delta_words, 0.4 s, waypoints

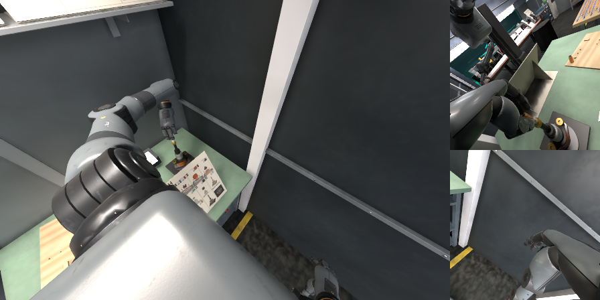R 305 711 -22, -1 100 1, 64 0 76, 96, tips 17 -13 122, 29 106 123, 6 107 125, -18 107 121. L -286 567 548, 2 100 -4, -29 5 96, 17, tips 17 -30 124, 25 -64 125, 6 -63 124, -13 -41 66. Base. Head 40 52. Camera 1654, 0 78 62, 100 0 0

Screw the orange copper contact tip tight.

R right 0 tipaway 1t500500500i500500500m500500500r500500500 L down 2 near 1 ccw 28 tipleft 1 close 1t500500500i500500500m500500501r500500501 B500500500
